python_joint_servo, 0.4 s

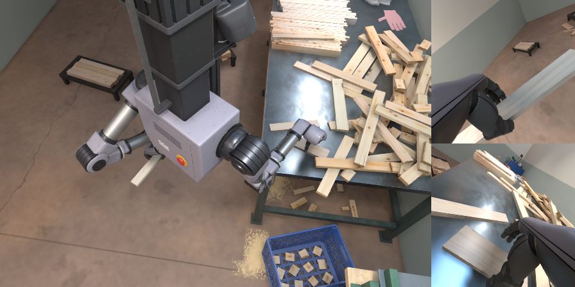R joints 14 -3 90 4 -68 -10, 561 -235 850, 0 1 -100, 99 17 0, 82, tips 15 -2 124, 25 95 125, 5 95 125, -15 96 122, -38 94 107. L joints -66 6 140 147 85 -70, 15 291 821, 0 0 -100, 15 -99 0, 34, tips 15 -22 124, 23 -71 125, 5 -71 125, -13 -71 122, -32 -66 109. Torso joints 509. Base. Camera -389 -492 2119, 41 39 -82, 67 -74 -2
right.servo_j([0.243, -0.045, 1.578, 0.069, -1.187, -0.171])
right.gripper.move(0.082)
right.move_thumb(0.015, -0.002, 0.124)
right.move_index(0.025, 0.095, 0.125)
right.move_middle(0.005, 0.095, 0.125)
right.move_ring(-0.015, 0.096, 0.122)
right.move_little(-0.038, 0.094, 0.107)
left.servo_j([-1.147, 0.104, 2.450, 2.560, 1.492, -1.218])
left.gripper.move(0.034)
left.move_thumb(0.015, -0.022, 0.124)
left.move_index(0.023, -0.071, 0.125)
left.move_middle(0.005, -0.071, 0.125)
left.move_ring(-0.013, -0.071, 0.122)
left.move_little(-0.032, -0.066, 0.109)
torso.move(0.509)
base.move(0.000, 0.000, 0.000)

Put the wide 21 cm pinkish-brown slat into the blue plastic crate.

right.servo_j([0.229, -0.044, 1.480, 0.074, -1.072, -0.180])
right.move_thumb(0.015, -0.001, 0.124)
right.move_index(0.025, 0.096, 0.125)
left.servo_j([-1.148, 0.105, 2.451, 2.560, 1.492, -1.218])
left.gripper.move(0.019)
left.move_thumb(0.018, -0.050, 0.116)
left.move_index(0.022, -0.056, 0.121)
left.move_middle(0.005, -0.062, 0.122)
left.move_ring(-0.013, -0.068, 0.121)
